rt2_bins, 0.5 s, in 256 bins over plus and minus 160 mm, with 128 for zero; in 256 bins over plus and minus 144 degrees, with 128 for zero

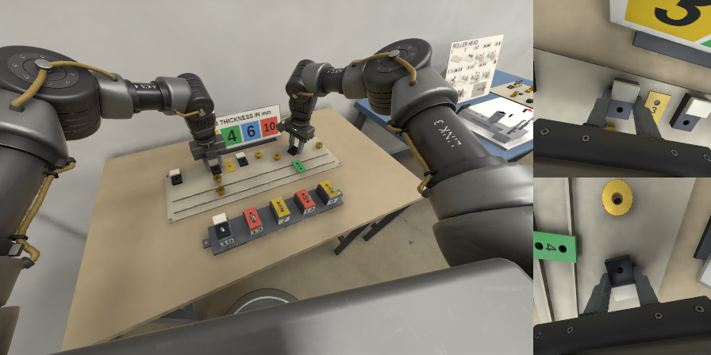R 660 -228 870, 0 0 -100, 84 54 1, 34. L 614 101 871, 1 0 -100, 25 -97 0, 34. Base. Head -10 50. Camera 126 -13 1364, 63 -11 -77, -17 -99 0

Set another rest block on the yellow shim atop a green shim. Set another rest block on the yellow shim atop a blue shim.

0 107 125 175 128 128 135 200 103 108 177 128 128 128 254 128 128 128 128 128
